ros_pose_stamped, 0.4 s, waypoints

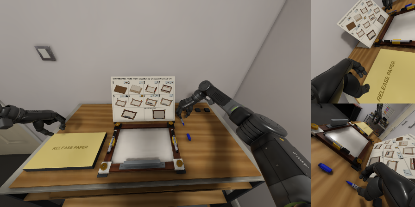R 608 -269 69, -1 1 -100, 6 100 1, 23, tips 15 28 124, 24 66 126, 7 66 125, -10 40 66, -21 39 59. L 520 405 134, 0 0 -100, -79 61 0, 26, tips 15 -26 124, 23 -67 125, 6 -68 125, -10 -40 66, -21 -39 59. Base. Head -8 30. Camera 135 -12 533, 80 -12 -59, -14 -99 1
right_pose: {position: {x: 0.6079, y: -0.2688, z: 0.0690}, orientation: {x: -0.031, y: -0.999, z: -0.006, w: 0.004}}
right_gripper: {position: 0.0227}
right_thumb: {thumb_x: 0.0146, thumb_y: 0.0282, thumb_z: 0.1243}
right_index: {index_x: 0.0235, index_y: 0.0656, index_z: 0.1259}
right_middle: {middle_x: 0.0067, middle_y: 0.0662, middle_z: 0.1255}
right_ring: {ring_x: -0.0097, ring_y: 0.0402, ring_z: 0.0660}
right_little: {little_x: -0.0210, little_y: 0.0391, little_z: 0.0594}
left_pose: {position: {x: 0.5201, y: 0.4045, z: 0.1344}, orientation: {x: 0.442, y: -0.897, z: 0.000, w: 0.001}}
left_gripper: {position: 0.0262}
left_thumb: {thumb_x: 0.0151, thumb_y: -0.0262, thumb_z: 0.1244}
left_index: {index_x: 0.0235, index_y: -0.0675, index_z: 0.1254}
left_middle: {middle_x: 0.0065, middle_y: -0.0675, middle_z: 0.1254}
left_ring: {ring_x: -0.0100, ring_y: -0.0400, ring_z: 0.0658}
left_little: {little_x: -0.0214, little_y: -0.0385, little_z: 0.0591}
base: {forward: 0.0000, left: 0.0000, turn_left: 0.000}
head: {pan: -0.139, tilt: 0.523}

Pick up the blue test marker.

right_pose: {position: {x: 0.6114, y: -0.2720, z: 0.0253}, orientation: {x: -0.024, y: -1.000, z: -0.001, w: -0.003}}
right_gripper: {position: 0.0228}
right_thumb: {thumb_x: 0.0145, thumb_y: 0.0282, thumb_z: 0.1243}
right_index: {index_x: 0.0235, index_y: 0.0664, index_z: 0.1259}
right_ring: {ring_x: -0.0097, ring_y: 0.0403, ring_z: 0.0660}
right_little: {little_x: -0.0216, little_y: 0.0391, little_z: 0.0595}
left_pose: {position: {x: 0.5197, y: 0.4044, z: 0.1348}, orientation: {x: 0.442, y: -0.897, z: 0.001, w: 0.001}}
left_gripper: {position: 0.0266}
left_thumb: {thumb_x: 0.0152, thumb_y: -0.0260, thumb_z: 0.1244}
left_index: {index_x: 0.0235, index_y: -0.0677, index_z: 0.1254}
left_middle: {middle_x: 0.0064, middle_y: -0.0678, middle_z: 0.1253}
left_ring: {ring_x: -0.0100, ring_y: -0.0400, ring_z: 0.0651}
left_little: {little_x: -0.0211, little_y: -0.0385, little_z: 0.0591}
base: {forward: 0.0000, left: 0.0002, turn_left: 0.000}
head: {pan: -0.140, tilt: 0.523}
